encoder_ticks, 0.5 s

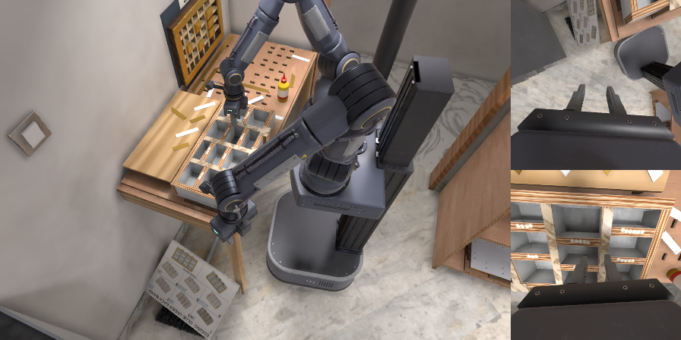R joints -39 42 -20 112 -9 36 33, 396 -64 943, 0 0 -100, -6 -100 0, 31. L joints 77 -3 40 116 -17 55 -65, 279 425 1052, 0 -1 -100, -58 -81 1, 40. Torso joints 584. Base. Camera 152 770 1879, 12 -55 -83, -98 -19 -2
1607,2525,1815,3325,1949,2455,2423,31,2929,2018,2497,3372,1855,2670,1308,40,584,0,0,2048

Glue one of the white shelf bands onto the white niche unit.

1723,2640,1911,3044,1906,2602,2177,31,2930,2017,2497,3372,1856,2670,1307,40,584,0,0,2048
